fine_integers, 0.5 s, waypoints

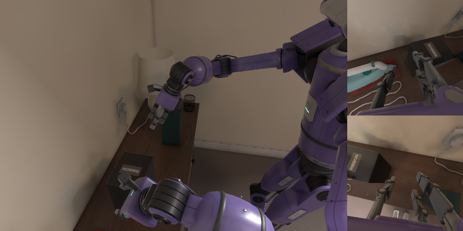R 645 37 286, 43 10 -90, 2 -99 -11, 51. L 640 404 269, 60 -31 -74, -21 -95 22, 53. Camera 441 690 832, 15 -78 -61, -98 -18 -1
64542,3716,28562,-29597,114,-6705,5095,64004,40365,26865,26844,-1872,9661,5300

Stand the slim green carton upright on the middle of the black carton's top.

62003,-7638,29321,-29636,8,-9466,7503,62979,44765,27941,25653,-2194,12001,10878
